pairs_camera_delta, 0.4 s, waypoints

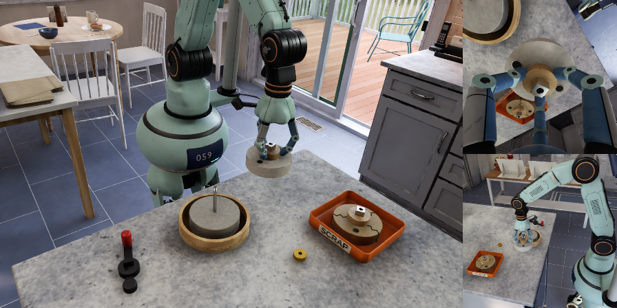R 96 -12 881, -5 84 54, 59 -41 70, 44, tips 0 -30 146, 26 15 146, -26 15 146. Base. Camera 617, 5 -84 -53

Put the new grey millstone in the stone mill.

position x=-118 y=+20 z=-112 rotation rx=-1.0 ry=+16.0 rz=+10.1 grip=-15 thumb thumb_x=+0 thumb_y=+21 thumb_z=-9 index index_x=-27 index_y=-16 index_z=-15 middle middle_x=+25 middle_y=-14 middle_z=-13
